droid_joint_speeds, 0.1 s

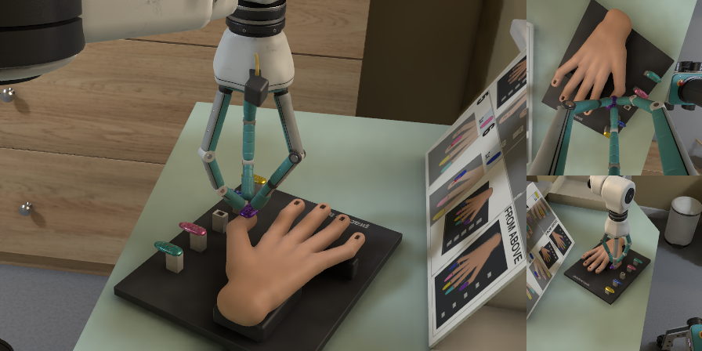R joints 102 36 -100 96 -87 82 89, 541 -87 78, 0 0 -100, -87 50 0, 10, tips 0 -11 199, 10 5 199, -11 6 199. Torso joints 259. Camera 513 -759 509, 6 86 -51, 100 -4 4

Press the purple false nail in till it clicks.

[-0.02, -0.01, -0.01, -0.01, -0.01, -0.02, 0.00, 0.99, 0.000, 0.018, 0.000, -0.013, -0.007, 0.001, 0.011, -0.007, 0.000, 0.000]
